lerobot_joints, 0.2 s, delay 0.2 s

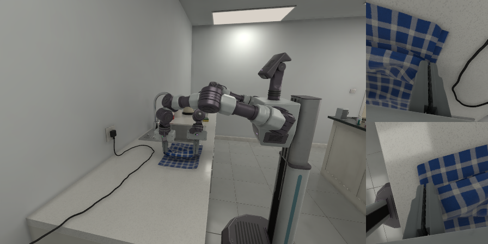R joints 112 -8 -111 86 -42 19 -77, 474 206 973, 0 41 -91, 100 1 1, 2. L joints 111 20 -126 60 -67 35 45, 649 210 973, 4 -14 -99, 100 3 4, 2. Torso joints 692. Camera 367 1038 1387, 20 -94 -26, -98 -21 1
{"right_j1.pos": 111.7, "right_j2.pos": -7.9, "right_j3.pos": -110.7, "right_j4.pos": 85.6, "right_j5.pos": -42.4, "right_j6.pos": 19.0, "right_j7.pos": -77.5, "right_grip.pos": 2, "left_j1.pos": 111.0, "left_j2.pos": 19.5, "left_j3.pos": -125.7, "left_j4.pos": 59.9, "left_j5.pos": -66.8, "left_j6.pos": 35.2, "left_j7.pos": 44.5, "left_grip.pos": 2, "t1.pos": 692.3}

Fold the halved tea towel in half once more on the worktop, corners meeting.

{"right_j1.pos": 110.9, "right_j2.pos": -9.9, "right_j3.pos": -111.3, "right_j4.pos": 83.0, "right_j5.pos": -42.4, "right_j6.pos": 20.0, "right_j7.pos": -78.3, "right_grip.pos": 0, "left_j1.pos": 110.3, "left_j2.pos": 20.4, "left_j3.pos": -125.7, "left_j4.pos": 60.5, "left_j5.pos": -66.2, "left_j6.pos": 34.0, "left_j7.pos": 44.4, "left_grip.pos": 0, "t1.pos": 692.2}
